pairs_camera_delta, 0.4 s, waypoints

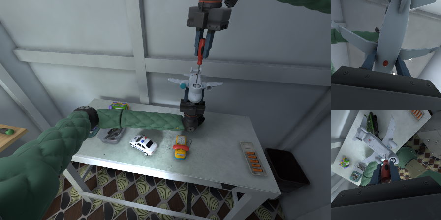R 121 -190 445, 0 75 66, 69 47 -54, 22. L 123 -90 558, 0 -77 -64, -99 -10 13, 51. Base. Head 9 39. Camera 684, 0 -77 -64

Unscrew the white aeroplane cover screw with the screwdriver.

R: position x=+0 y=+2 z=-2 rotation rx=+0.0 ry=+38.8 rz=+33.8 grip=-21 | L: position x=+0 y=+0 z=+0 grip=-10 | base forward=+0 left=+0 turn_left=+0.0
